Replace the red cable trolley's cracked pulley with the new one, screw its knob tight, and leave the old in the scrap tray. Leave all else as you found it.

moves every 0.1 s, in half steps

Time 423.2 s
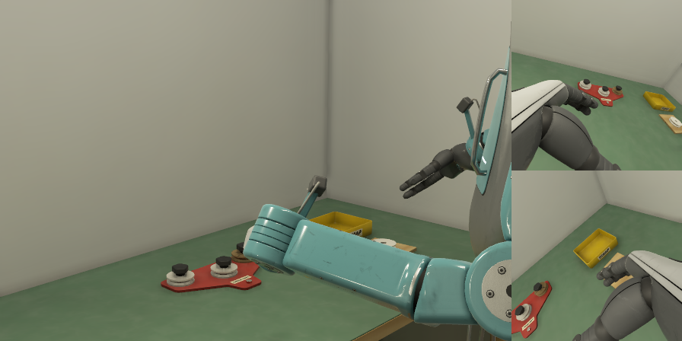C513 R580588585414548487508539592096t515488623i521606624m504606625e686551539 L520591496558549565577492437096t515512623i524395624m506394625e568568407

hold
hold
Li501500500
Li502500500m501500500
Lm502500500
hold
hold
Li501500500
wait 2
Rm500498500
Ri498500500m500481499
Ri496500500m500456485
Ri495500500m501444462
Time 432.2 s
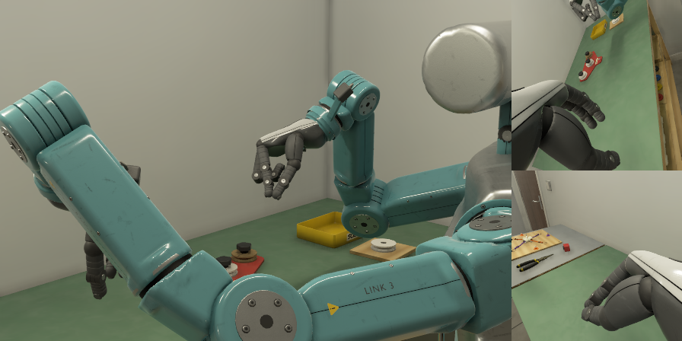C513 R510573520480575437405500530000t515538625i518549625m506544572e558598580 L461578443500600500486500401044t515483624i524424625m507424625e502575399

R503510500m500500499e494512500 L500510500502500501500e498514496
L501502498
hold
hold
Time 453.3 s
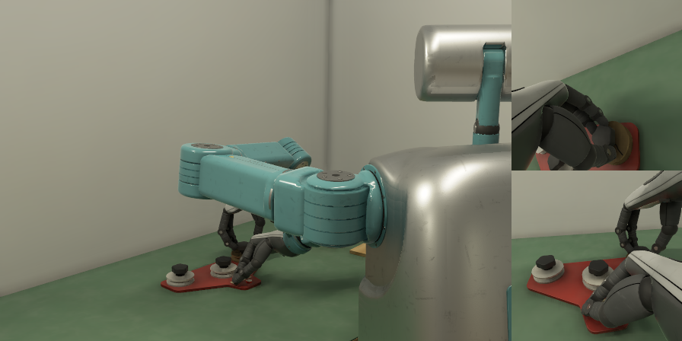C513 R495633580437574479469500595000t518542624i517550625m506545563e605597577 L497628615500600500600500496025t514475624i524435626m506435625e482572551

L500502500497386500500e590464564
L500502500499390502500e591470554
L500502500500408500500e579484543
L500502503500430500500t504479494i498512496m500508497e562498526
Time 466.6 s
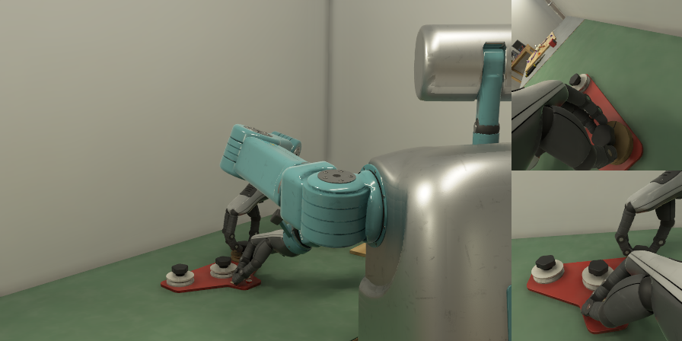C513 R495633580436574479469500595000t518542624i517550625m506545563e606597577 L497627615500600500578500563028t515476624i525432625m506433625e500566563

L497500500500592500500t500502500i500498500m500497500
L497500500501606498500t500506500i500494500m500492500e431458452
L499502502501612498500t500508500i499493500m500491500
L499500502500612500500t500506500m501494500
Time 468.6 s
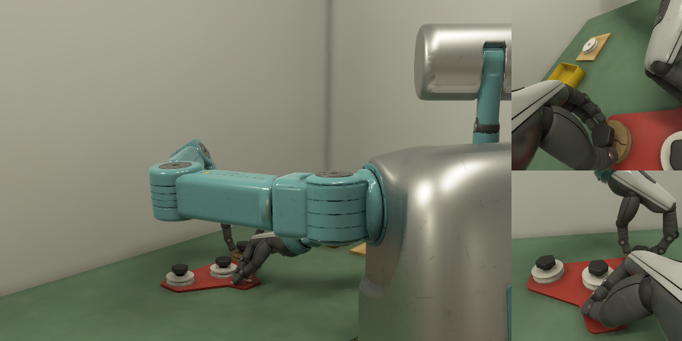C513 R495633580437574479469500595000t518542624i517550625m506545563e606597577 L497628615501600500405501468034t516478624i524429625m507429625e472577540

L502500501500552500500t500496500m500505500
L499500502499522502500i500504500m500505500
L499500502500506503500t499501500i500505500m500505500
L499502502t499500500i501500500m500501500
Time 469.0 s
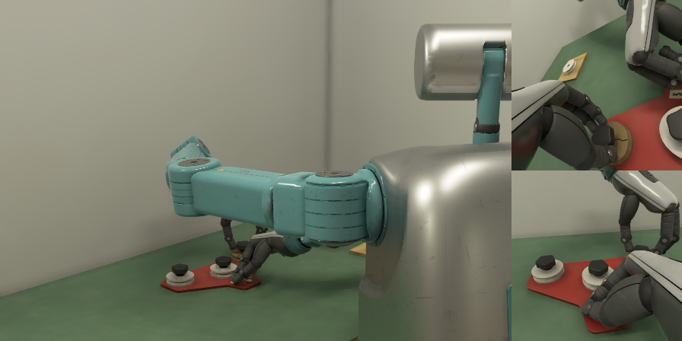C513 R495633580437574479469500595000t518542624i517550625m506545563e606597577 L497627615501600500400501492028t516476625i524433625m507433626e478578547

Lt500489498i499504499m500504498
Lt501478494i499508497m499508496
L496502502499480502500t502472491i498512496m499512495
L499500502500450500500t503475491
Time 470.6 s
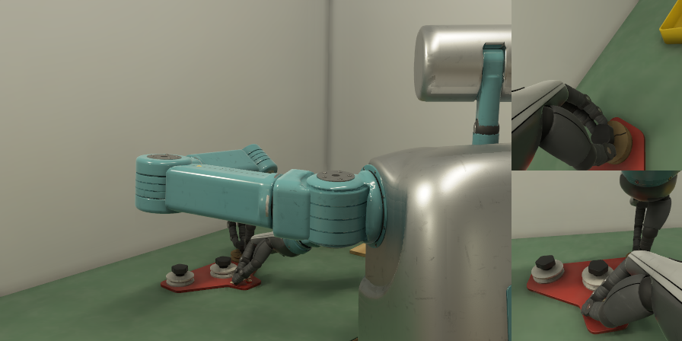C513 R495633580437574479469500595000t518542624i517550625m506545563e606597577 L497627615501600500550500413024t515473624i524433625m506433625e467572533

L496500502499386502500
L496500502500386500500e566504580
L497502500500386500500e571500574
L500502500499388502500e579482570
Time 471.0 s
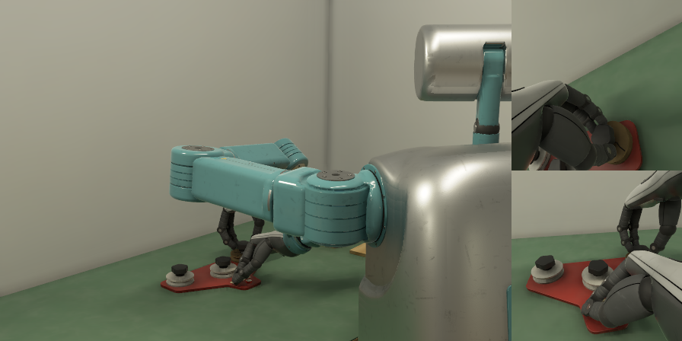C513 R495633580437574479469500595000t518542624i517550625m506545563e605597577 L497627615500600501595500469024t516473624i524434625m506434625e480572549

L500502500497388500500e586466566
L498502499497388500500e590466558
L498502499499402502500e580478545
L497500500502424501500t502477493i498511497m500511496e564490533
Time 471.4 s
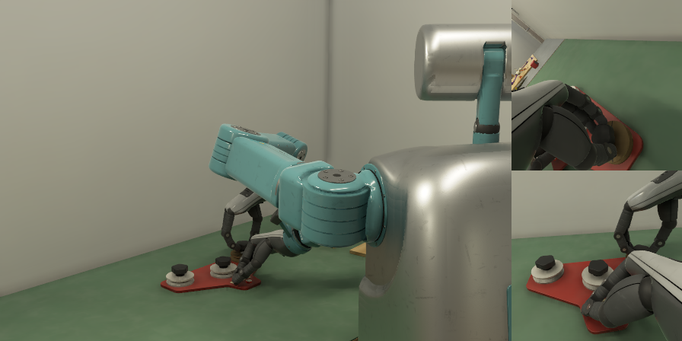C513 R495633580436574479469500595000t518542624i517550625m506545563e605597577 L497627615500600499587500548024t516473624i524434625m506434625e498566562

L499500502500454500500t500490498i499505499m500505499
L499500502500482500500t500501500i500499500m500499500
L500502500500518500500i500499500
L499502502500552500500t500501500i500498500m500498500
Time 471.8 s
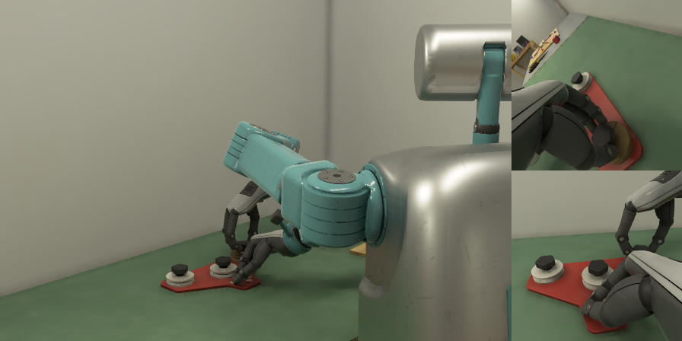C513 R495633580437574479469500595000t518542624i517550625m506545563e605597577 L497627615500600499574501567028t516475624i524432625m506433625e502565563

L497500500500580500500t500502500i500498500m500498500
L497502500500600500500t500504500i500497500m500496500e435456455
L499502502501610498500t499508500i500493500m500492500
L500500500500612500500t498508499m500493500
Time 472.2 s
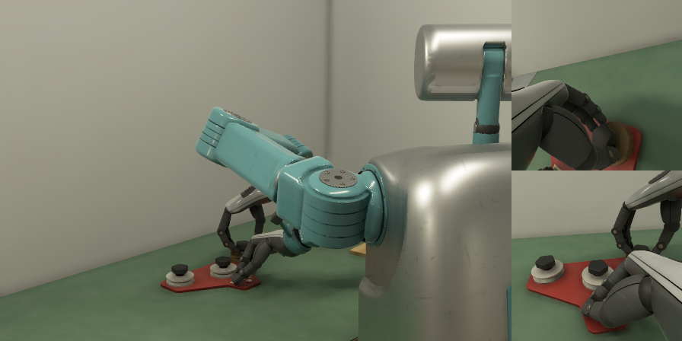C513 R495633580436574479469500595000t518542624i517550625m506545563e605597577 L496627615499600500600501504036t516479625i524428625m506428625e489558555

L500500500500612500500t499504500e428482436
L500502500498612499500
L498502499498612499500e428498421
L497500500500612497500t500499500
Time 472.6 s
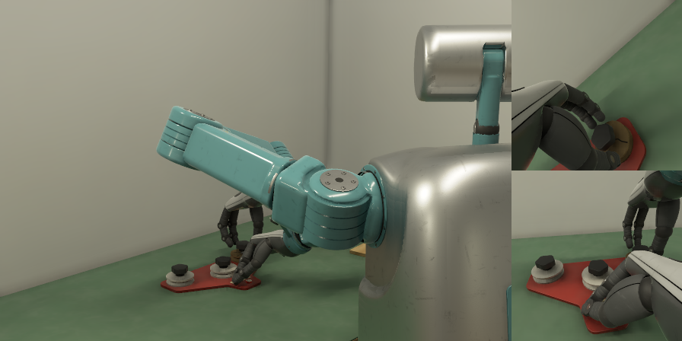C513 R495633580436574479469500595000t518542624i517550625m506545563e606597577 L497627615499600500570500429044t515483624i524424625m506424625e474555540

L499500502501606498500e449510430
L499502502501596498500
L499502502500588497500
L496502502500578497500
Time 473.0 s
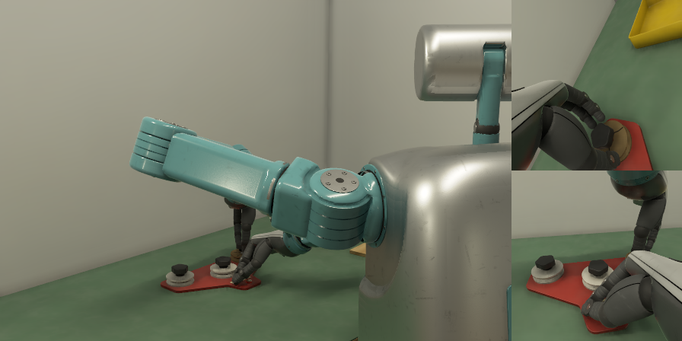C513 R495633580436574479469500595000t518542624i517550625m506545563e606597577 L497627615499600500512500401044t515483624i524424625m506424625e466558528

L495500503501570498500
L497500503500568500500e493538499
L497502503500572500500e495558506
L497502503500576500500e503564518
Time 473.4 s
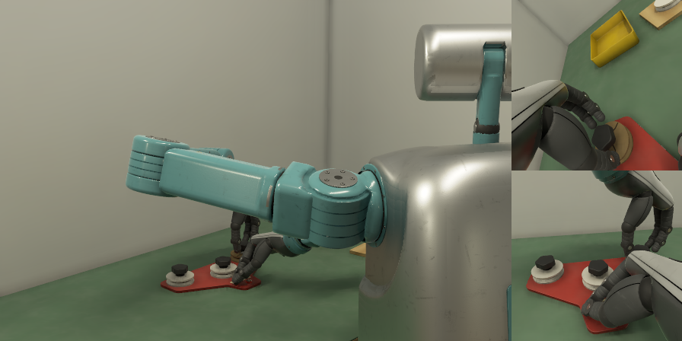C513 R495633580436574479469500595000t518542624i517550625m506545563e606597577 L497627615500600500453500412044t515483624i524424625m506424625e464566527

L497502503500580500500t500497500i500502500m500503500e514564533
L499502502500592500500t500495500i500505500m500505500e531558556
L500502500500602500500
L500502500500594500500t500496500i500505500m500505500
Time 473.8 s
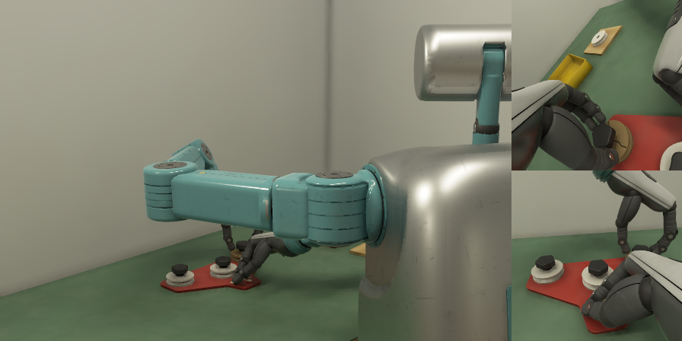C513 R495633580437574479469500595000t518542624i517550625m506545563e606597577 L496627615500600500409500459036t515479624i524428625m506428625e470577538

L502502501500574500500t500496500i500505500m500505500
L499500502500540500500t500496500m500505500
L499500502499514502500t500496500i500505500m500505500
Lt500501500i500505500m500505500
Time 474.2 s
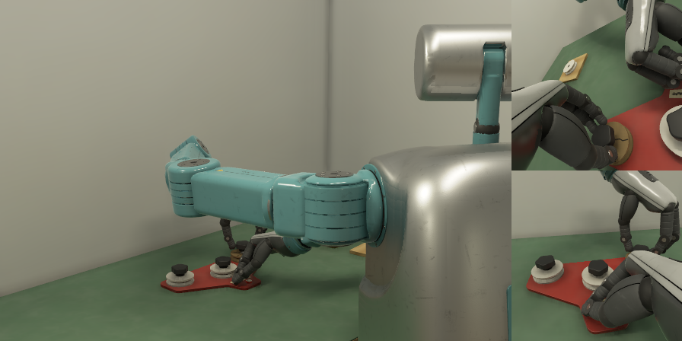C513 R495633580437574479469500595000t518542624i517550625m506545563e605597577 L497627615502600500400502492028t516476625i524432625m506433626e478578547

Lt500495499i499502499m500502499
Lt501485496i499506498m500506497
Lt502475492i498510496m500510495
L499500502502484501500
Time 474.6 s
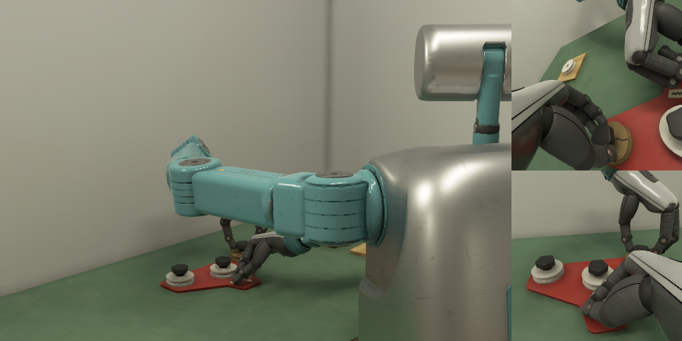C513 R495633580436574479469500595000t518542624i517550625m506545563e606597577 L497627615501600500400501492025t516474624i524434625m506434625e478578548

L499500502502458501500t502479494
L499500502500430500500t501483495i498509498m500509497e445492435
L496500502500408500500t501486497i499507499m500507498
L496500502500400500500t501484496i499508499m500508498
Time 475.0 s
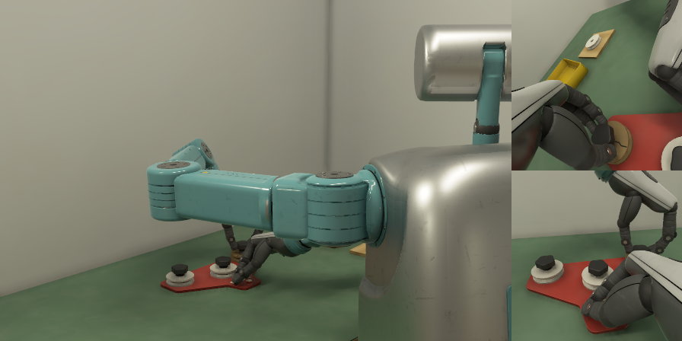C513 R495633580436574479469500595000t518542624i517550625m506545563e606597577 L497627615499600500414499448025t516474624i524433625m506434625e468576535

L497500500501404498500t501482495i498510498m499509497
L497500500501412498500
L499502502501416498500t501483495i498509497e488472474
L499502502500418500500
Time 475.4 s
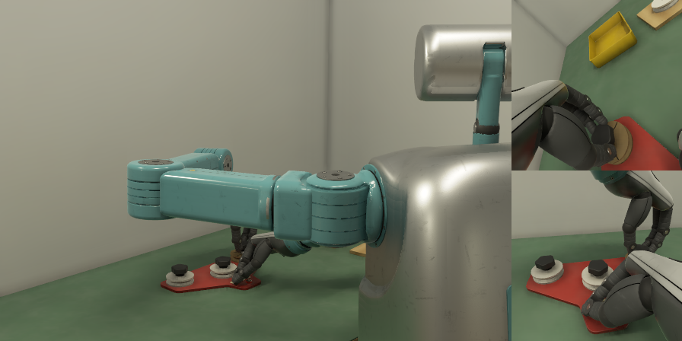C513 R495633580436574479469500595000t518542624i517550625m506545563e606597577 L497627615500600500458500409025t516474624i524434626m506434625e463572526

L497500500500418500500
L499502502500412500500
L499500502500402500500
L499500502500394500500
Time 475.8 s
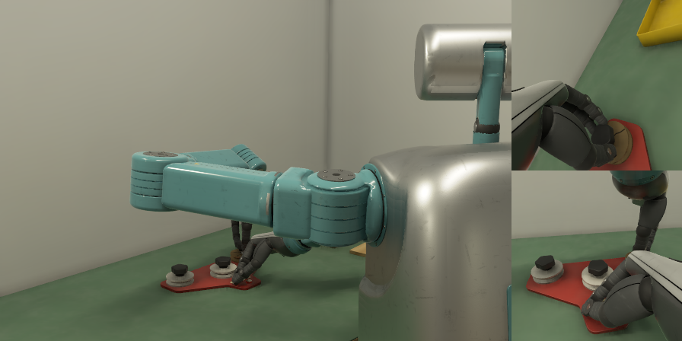C513 R495633580437574479469500595000t518542624i517550625m506545563e606597577 L497627615500600500529500404025t516474624i524434625m505434625e465570529

L499500502500390500500
L497500500500386500500
L497500500500386500500e563504577
L499500502500386500500
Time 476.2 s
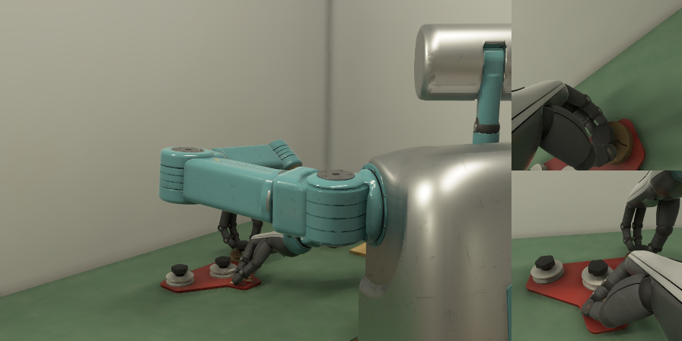C513 R495633580437574479469500595000t518542624i517550625m506545563e605597577 L497627615500600500590500456025t516474624i524434625m505434625e476571545

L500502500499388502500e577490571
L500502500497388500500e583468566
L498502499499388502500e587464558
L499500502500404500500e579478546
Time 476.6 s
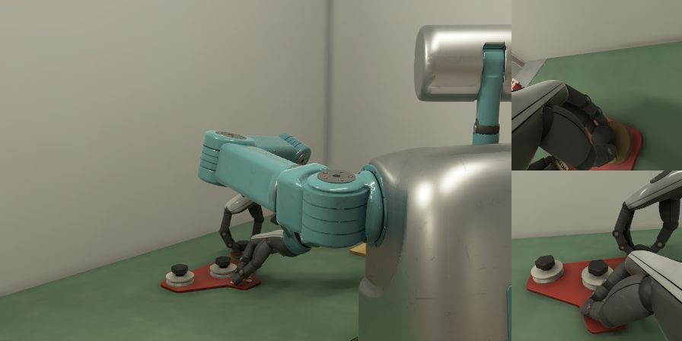C513 R495633580436574479469500595000t518542624i517550625m506545563e605597577 L497627615500600499596500528025t516474624i524434625m505434625e493567559

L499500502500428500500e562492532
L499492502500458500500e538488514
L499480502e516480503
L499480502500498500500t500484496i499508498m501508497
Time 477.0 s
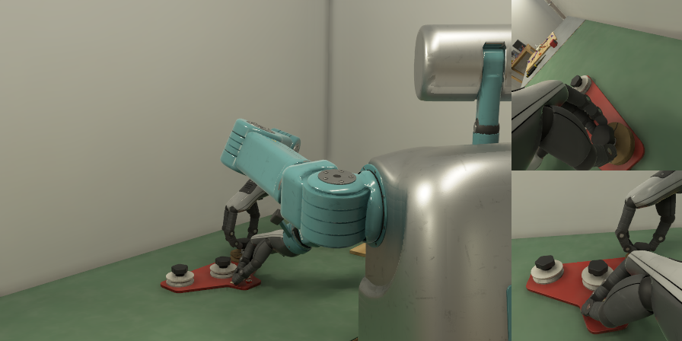C513 R495633580437574479469500595000t518542624i517550625m506545563e605597577 L497625615500600500574500568025t516474624i524434625m505434625e502564563

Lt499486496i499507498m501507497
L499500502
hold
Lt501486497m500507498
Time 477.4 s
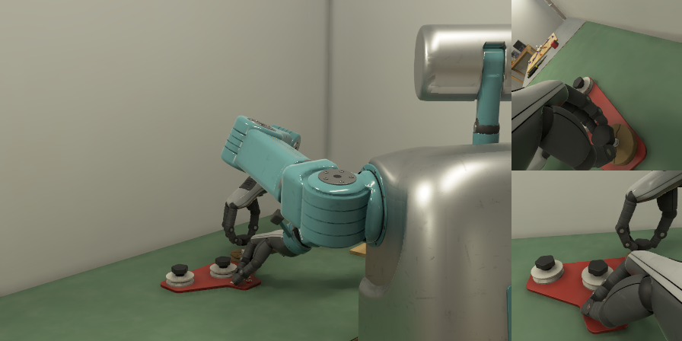C513 R495633580436574479469500595000t518542624i517550625m506545563e605597577 L497624615500600500574500567025t514474624i524434625m506434625e502563563

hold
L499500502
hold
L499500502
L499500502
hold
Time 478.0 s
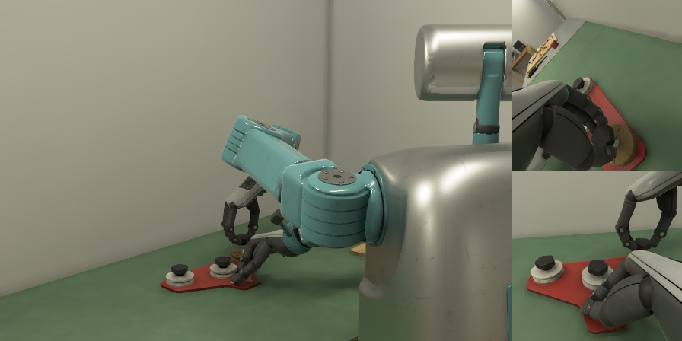C513 R495633580436574479469500595000t518542624i517550625m506545563e605597577 L496624615500600500574500567025t515474624i524434625m506434625e502563563

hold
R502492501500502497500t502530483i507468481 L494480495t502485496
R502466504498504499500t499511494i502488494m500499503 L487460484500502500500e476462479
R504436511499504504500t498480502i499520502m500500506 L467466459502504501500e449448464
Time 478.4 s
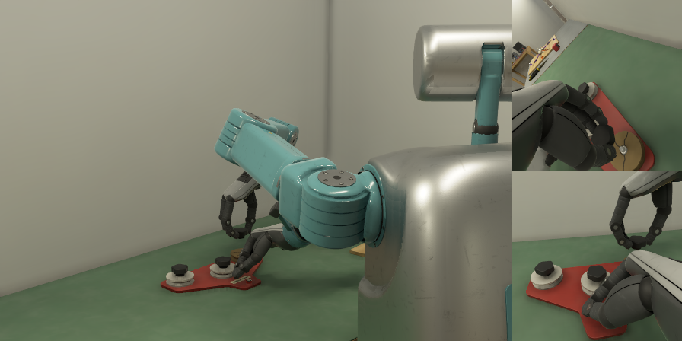C513 R495629580436574480470500595000t517541623i517551625m506544564e605595577 L494618613500600500575500566025t515474624i524434625m506434625e500560562

R510428525499506504500t498463501i498539500m500499510 L448484435500504500500
R518452552499506504500t498462501m500499508 L437498423t502483495i498508498m500509496
R526482577499506504500i499526499e533486526 L436504421498502499500
R531498590499506504500m500500502e539480528 L436506421500504500500
